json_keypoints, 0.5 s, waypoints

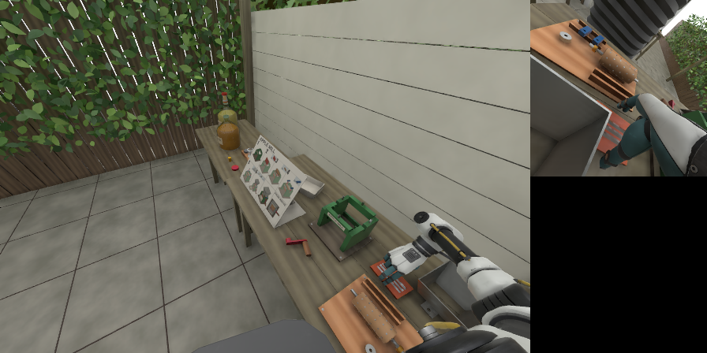R 223 -566 794, 4 1 -100, -13 99 0, 95, tips 15 -8 124, 24 102 126, 7 102 125, -10 40 66, -21 39 60. Base. Head -15 40. Camera 78 -29 1511, 74 -19 -65, -26 -97 0
{"arm": {"points": [218.8, -566.5, 914.3, 230.5, -622.8, 794.4, 216.1, -508.8, 794.5], "thumb": [15.2, -8.1, 124.2], "index": [24.0, 101.7, 125.6], "middle": [6.8, 102.0, 124.9], "ring": [-9.9, 40.1, 65.8], "little": [-21.1, 39.4, 59.7]}, "base": [0.0, 0.0, 0.000], "head": [-0.259, 0.691]}

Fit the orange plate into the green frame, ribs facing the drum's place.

{"arm": {"points": [221.7, -566.7, 892.5, 229.3, -622.1, 771.9, 215.2, -508.4, 773.2], "thumb": [15.2, -8.3, 124.6], "index": [23.9, 101.8, 125.9], "middle": [6.7, 102.2, 124.9], "ring": [-10.0, 40.7, 65.8], "little": [-20.9, 39.4, 59.8]}, "base": [0.2, -0.1, 0.000]}
